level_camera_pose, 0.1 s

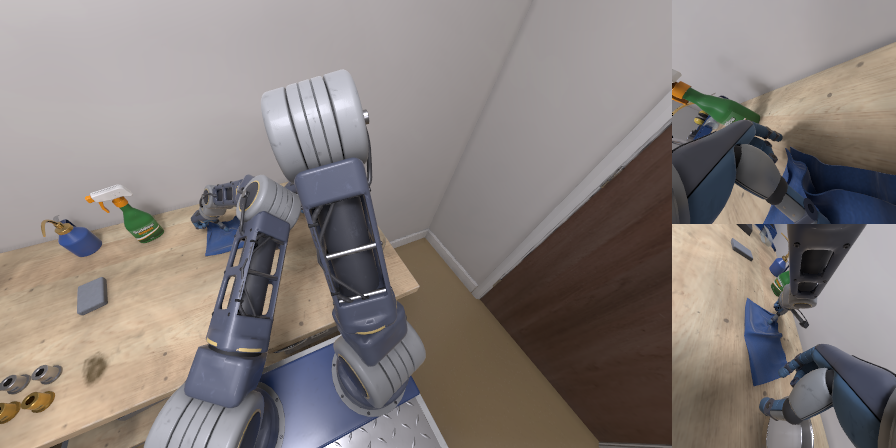R -125 527 524, 0 100 0, -93 0 37, 21, tips 12 16 104, 12 63 105, 5 36 62, -8 34 56. L -462 669 564, -6 100 1, 98 6 -18, 75, tips 14 25 96, 12 -88 104, 5 -36 62, -8 -34 55. Camera 681, 0 75 66, 100 0 0
R469632381500600500407500537021t500500500i500500500m500500500r500500500 L384667391494600501598506482075t500500500i500500500m500500500r500500500

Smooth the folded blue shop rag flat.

Rr500500499 L384667391495600501598505482069t499490505m500500499
